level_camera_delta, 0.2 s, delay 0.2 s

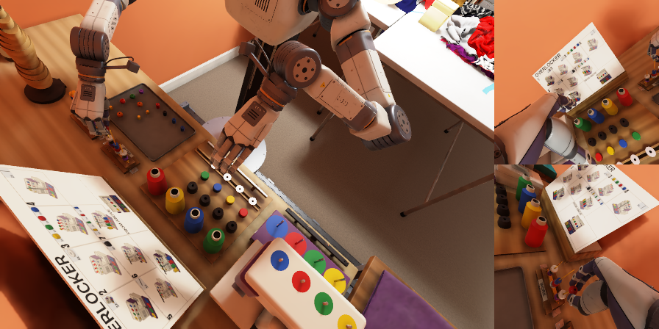R -280 665 464, 0 100 0, -4 0 -100, 12, tips 16 33 125, 24 60 126, 7 60 125, -10 42 59, -21 41 53. L 76 477 321, 0 100 0, 67 0 75, 96, tips 15 12 123, 21 -106 124, 4 -106 125, -13 -107 122, -28 -104 102. Base. Camera 1550, 19 85 50, 98 -22 0

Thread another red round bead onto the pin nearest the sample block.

R500510500500500500488t501505499i499495498m500499499r500500500l500499501 L500500500 B500500500
